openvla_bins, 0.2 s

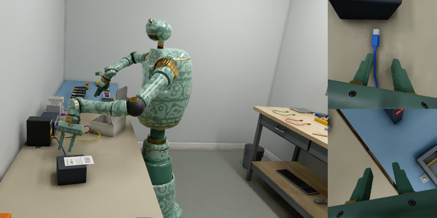R -500 -107 2051, -53 79 31, 21 -23 95, 37. L -460 184 1273, -20 96 -20, -96 -23 -17, 35. Base. Camera 627, 11 -96 -26

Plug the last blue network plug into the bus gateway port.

128 128 128 128 128 128 86 136 141 118 127 108 140 74 128 128 128
